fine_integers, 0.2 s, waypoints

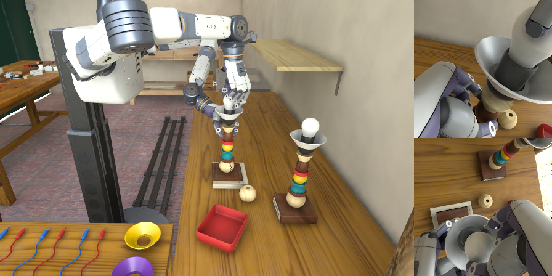R 528 -166 306, -40 30 -87, 69 -53 -50, 24, tips 16 19 124, 15 74 126, 7 44 67, -10 40 60, -21 40 54. L 526 -159 179, 26 -78 -57, -95 -32 0, 17, tips 15 -24 124, 15 -68 125, 7 -44 68, -10 -40 60, -21 -40 54. Base. Camera 576 -1014 588, -13 89 -45, 99 15 1
52833,-16584,30576,-23810,-11754,3149,2421,1574,1935,12438,1486,7354,12552,659,4357,6717,-965,4036,5977,-2101,3996,5409,52623,-15881,17882,19414,-13942,10155,1706,1507,-2387,12405,1521,-6792,12488,665,-4394,6770,-970,-3965,5967,-2096,-3962,5392,0,0,0

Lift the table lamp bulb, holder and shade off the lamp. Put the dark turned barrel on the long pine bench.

52843,-16400,30665,-20223,-18088,4793,973,1571,3314,12145,1701,5817,12245,659,4356,6461,-971,4093,5800,-2084,3988,5305,52585,-15848,17888,19405,-13944,10162,192,1609,-3734,12081,1692,-5504,12130,664,-4393,6514,-979,-4021,5838,-2066,-3980,5272,0,-2,0
